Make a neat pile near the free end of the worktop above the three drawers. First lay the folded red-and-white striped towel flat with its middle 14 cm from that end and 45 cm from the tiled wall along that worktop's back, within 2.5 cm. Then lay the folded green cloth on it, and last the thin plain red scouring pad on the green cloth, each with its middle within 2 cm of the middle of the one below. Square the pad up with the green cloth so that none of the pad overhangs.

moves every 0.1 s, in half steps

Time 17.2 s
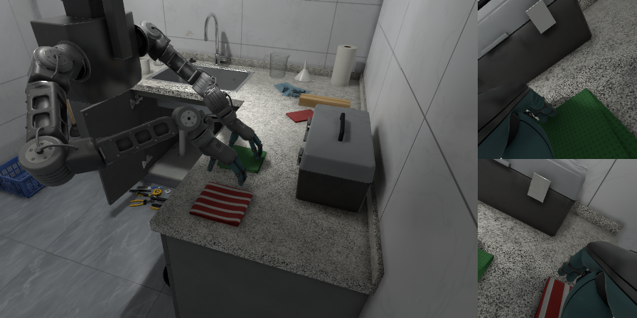C535 R493638431506599513593499464096t515488623i521606624m504606625r487607622e386603392 L507650476502600500403502526096t516512623i521394624m504393626r487393622e464619571

R500502504 L498476486m500502500
R504504510 L506456512498500500500m499500500
R509508528 L520462551494500502500t499501500
R517514549 L529484585488502504500
R518518561 L533498601486502506500e495508608
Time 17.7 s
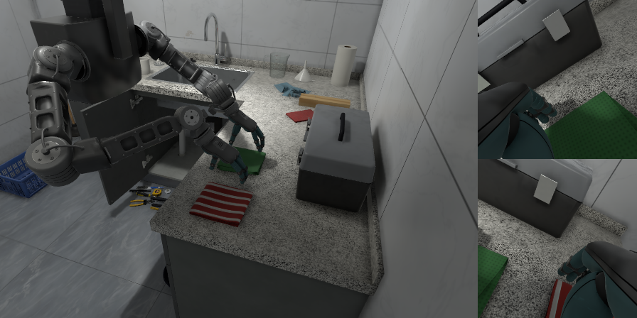C535 R495639436506599513593499464096t515488623i521606624m504606625r487607622e390604394 L510643483501600495403502525096t515512623i521394624m504394626r487393622e465618578

R518518557 L531500597486502504500m500499499e491502604
R515512540 L526500573490502504500
R509508526 L517500549492502502500
R504504512 L507500522
hold
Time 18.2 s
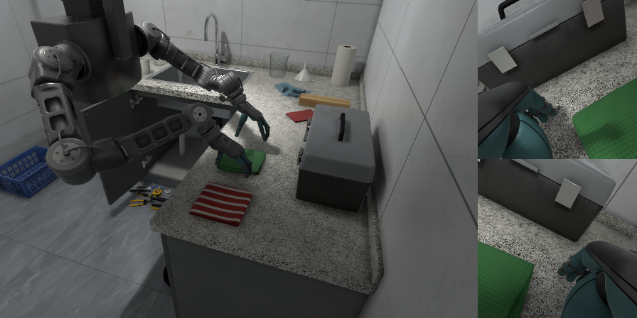C535 R498642446506599513593499464096t515488623i521606624m504606625r487607622e396608399 L515643500498599486404502527096t515512623i521394624m504393625r487393622e462618596

hold
hold
hold
hold
R504518506498494500500 L494518502500494502500
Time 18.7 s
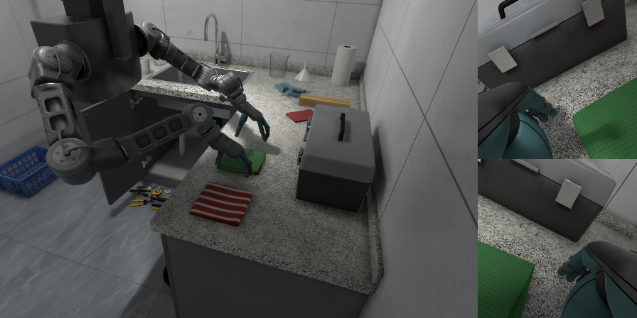C535 R498642446506599513593499464096t515488623i521606624m504606625r487607622e396608399 L515644500498599486404502526096t515512623i521394624m504393625r487393622e462618596

R510536512498490500500 L490536504500490502500
R508546512498492500500 L490546502500492502500
R504542508500496498500 L496542498
R502532504 L500532496
R500522502 L500522496
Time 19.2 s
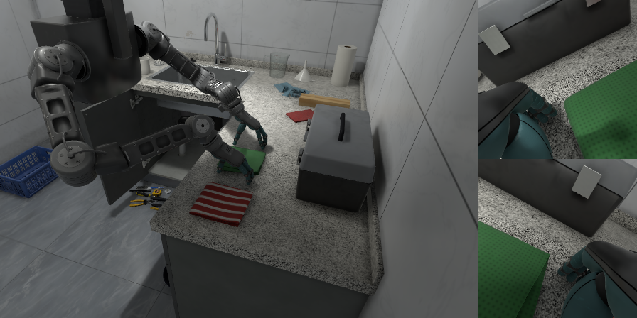C535 R499652449506599513595498469096t515488623i521606624m504606625r487607622e396611401 L514654500498599486402501522096t515512623i521394624m504393625r487393622e459622596

R500512500 L500512498
L498508500
Lm501499501
hold
R498506502 L498506500
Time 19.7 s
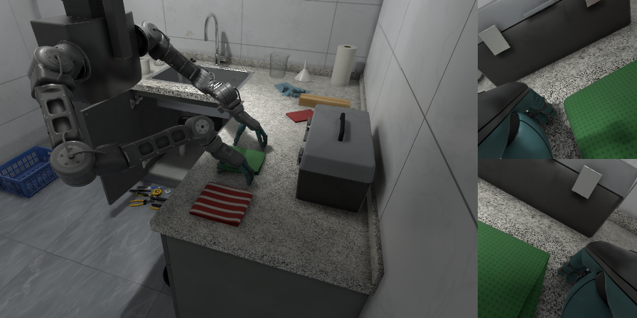C535 R500653449507599512595497469096t515488623i521606624m504606625r487607622e395611401 L514654499499599486402502522096t515512623i521394624m504394625r487393622e459622596

R500502508m500501501 L496502494
R502498514m500502501 L494498486m501499501
R504498516 L495498482
R504500516m501500500 L494498484500500502500
R504500512m501499500 L496498488
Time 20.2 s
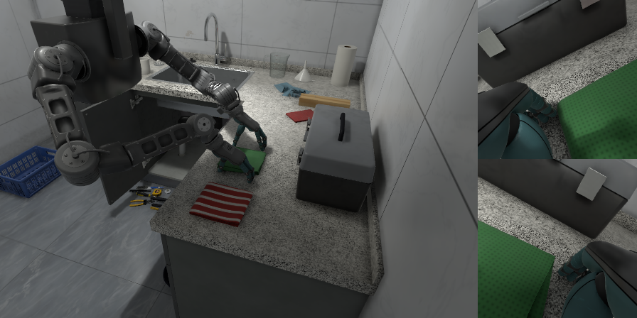C535 R500653451507599512595498469096t513488623i520606624m504608626r487607622e397611402 L513653497498599487402501521096t513512623i520394624m504393626r487393622e459623593

R502498512 L494496490t502500500
R502488512t503499500i502500500m500499500 L494488490
R502478510t504499500 L496478492t505500500i502500500m500501499
R504462510t505499500i503500500 L498462492i503500500e514486494
R502452508t506499500i504500500 L496452492t506500500i504500500
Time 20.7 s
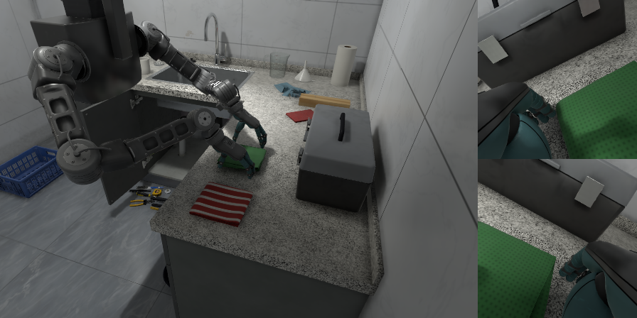C535 R501647453506599512595498468096t512488623i519606624m504607626r487607622e399610403 L513648496498599487402501521096t512512622i519394624m504394625r487393622e461621592

R502456508e510492502 L496456492t507501500
R502466508t507499500 L496468492i504500500
R500482508i504500500 L496480494t507500500
Rt507499500 Lt507500500i504500500
Lt507500500
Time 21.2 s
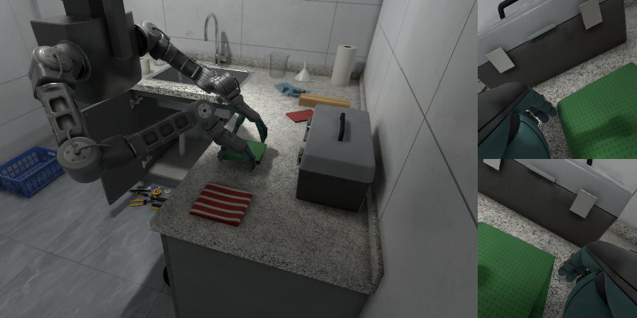C535 R501642453506599512595498469096t515488623i521606624m504607626r487607622e400609402 L513642495498599487402501521096t515512622i522394624m504394625r487393622e463619591

Lt508499500i503501500
Ri503500500 Lt507498501i502501501
Rt506500500 Lt507497501i502502501
Ri502498501 Lt506496501i501503501
R500498506i502497501
Ri501495502
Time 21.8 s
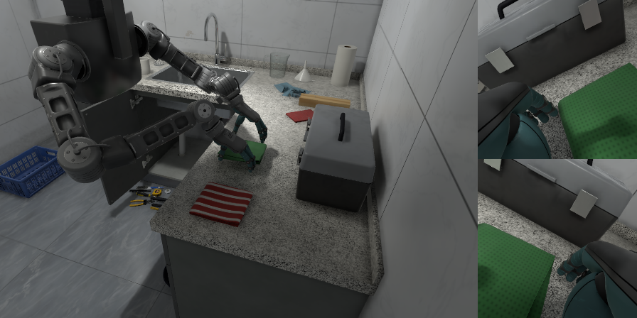C535 R501642453506599512595498469096t517488623i522605624m504607626r487607622e400609402 L512642495498599487402501522096t516510623i523396624m504394625r487393622e463619591

R498498494t504500500i501494502 L494498484t506499500i500503501
R495496482t503500500i500494502 L491498468t508499500i499505501
R487496460500500500500t503501500i500494502 L486496448
R484496445i500494501 L482496431
R478498431502502500500t503502500 L480498419498502500500t507499500
